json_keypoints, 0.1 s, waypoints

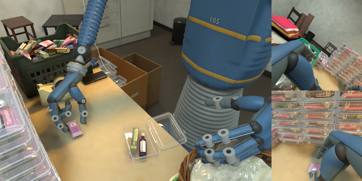R 885 -59 53, 2 53 -85, 100 -5 -1, 32, tips 26 34 198, 27 115 200, 11 70 120, -18 65 106. L 604 377 262, 50 -77 -40, -83 -56 4, 154, tips 26 17 196, 37 -167 199, 7 -168 200, -22 -169 194. Camera 1022 617 703, -45 -66 -60, -82 57 0
{"right": {"points": [882.6, -122.2, 154.2, 858.8, -57.3, 52.7, 911.1, -59.8, 52.3], "thumb": [26.2, 34.2, 197.9], "index": [27.2, 115.2, 199.7], "middle": [10.8, 69.8, 119.8], "ring": [-18.3, 64.6, 106.0]}, "left": {"points": [543.6, 469.4, 310.1, 531.9, 328.7, 265.4, 675.3, 426.3, 257.8], "thumb": [26.4, 17.3, 196.4], "index": [37.1, -167.0, 198.5], "middle": [7.0, -167.6, 199.6], "ring": [-22.1, -168.6, 193.6]}}

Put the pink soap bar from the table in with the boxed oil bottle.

{"right": {"points": [881.4, -115.2, 128.2, 858.6, -49.9, 26.6, 911.4, -53.0, 26.5], "thumb": [26.3, 33.8, 197.9], "index": [26.1, 115.6, 199.6], "middle": [10.6, 69.2, 119.4], "ring": [-18.3, 64.8, 104.4]}, "left": {"points": [543.6, 469.0, 310.2, 531.8, 328.3, 265.4, 675.3, 425.8, 258.1]}}
